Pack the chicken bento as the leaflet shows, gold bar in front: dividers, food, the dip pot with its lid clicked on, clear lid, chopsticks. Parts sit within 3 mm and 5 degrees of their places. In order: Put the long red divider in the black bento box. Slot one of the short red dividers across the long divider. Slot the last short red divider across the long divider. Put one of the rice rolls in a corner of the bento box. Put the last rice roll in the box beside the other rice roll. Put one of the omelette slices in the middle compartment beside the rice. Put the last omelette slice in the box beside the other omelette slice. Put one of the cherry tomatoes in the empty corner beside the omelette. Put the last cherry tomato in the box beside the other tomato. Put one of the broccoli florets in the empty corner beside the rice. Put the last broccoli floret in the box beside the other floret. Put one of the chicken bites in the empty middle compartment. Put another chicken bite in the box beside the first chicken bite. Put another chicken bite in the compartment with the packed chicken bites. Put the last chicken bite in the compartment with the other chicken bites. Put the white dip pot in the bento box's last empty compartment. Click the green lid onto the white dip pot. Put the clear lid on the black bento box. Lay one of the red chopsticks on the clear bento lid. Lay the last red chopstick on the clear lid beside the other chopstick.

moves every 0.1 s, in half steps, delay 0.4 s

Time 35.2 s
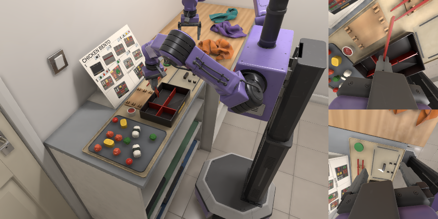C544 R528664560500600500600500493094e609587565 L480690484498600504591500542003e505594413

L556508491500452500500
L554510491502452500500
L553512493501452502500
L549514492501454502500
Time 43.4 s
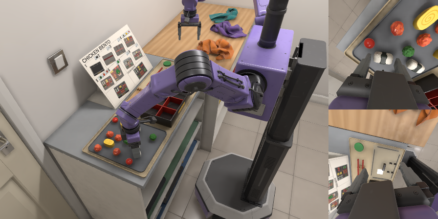C544 R527663560500600500600500493094e609587565 L460707402501600500480500598068e513592377

hold
hold
hold
hold
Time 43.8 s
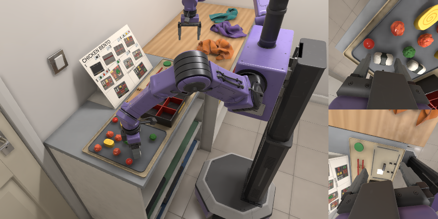C544 R528663560500600500600500493094e609587565 L460707402500600500480500598068e513592377

hold
L500498500
L500478500500500500497
L501452502500502500500e525480492
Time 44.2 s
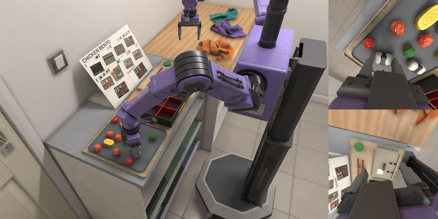C544 R528663560500600500600500493094e609587565 L460707402500600500480500598051e513592377

L502422515500510500500e540470489
L506404533500520500500e543466492
L511412565498528500500e533468508
L516432593498534500500
L520460616498536500500
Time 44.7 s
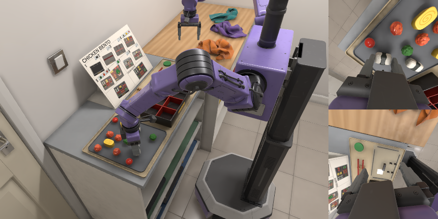C544 R527664560500600500600500493094e609587565 L460703402500600500480500598049e515591377

L521480629500538500500
L522494633500538500500
L524500636502538500500e469504564
L524504636502538500500e466508568
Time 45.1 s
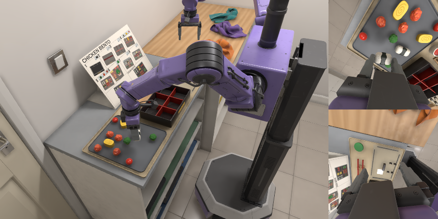C544 R528663560500600500600500493094e609587565 L462690412500600500495500600049e520585377

L524506636502538500500e468512570
L523514631500536500500e469516575
L521520623502534500500e471522575
L518524601502528500500e473522565
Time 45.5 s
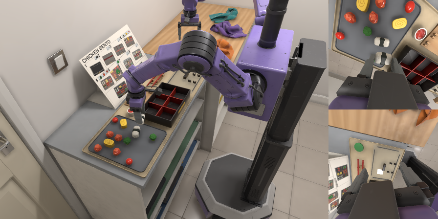C544 R528663560500600500600500493094e609587565 L466688434500600499517501599049e517584388

L514524578502522499500
L509516548502514500500
L504510524
hold
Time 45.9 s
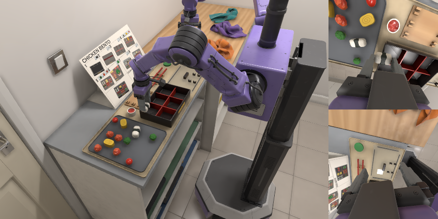C544 R528664560500600500600500493094e609587565 L469691454500600499536501593049e512586400

hold
hold
L500510500500500498500
L500520500500502498500
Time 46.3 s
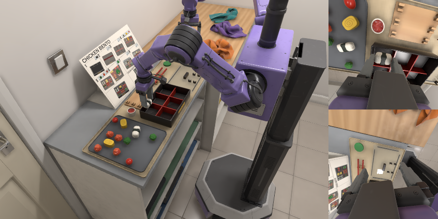C544 R527664560500600500600500493094e609587565 L470693462500600500543501590049e509589407

L500536500
L500546500
L500552498
L500554500
L500544498
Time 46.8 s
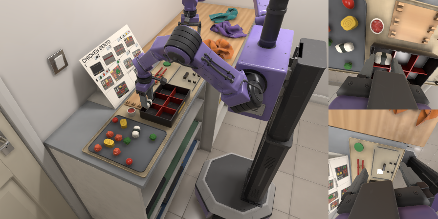C544 R528663560500600500600500493094e609587565 L471695462500600500544500590049e509589407

L500532500
hold
hold
L500502500
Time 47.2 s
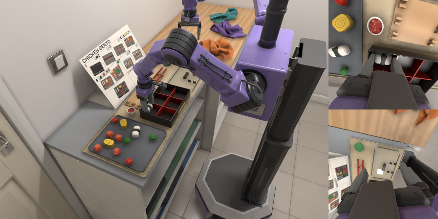C544 R528664560500600500600500493094e609587565 L471703462500600500544500590049e506593410

hold
hold
L500488500500500500508
L500470498
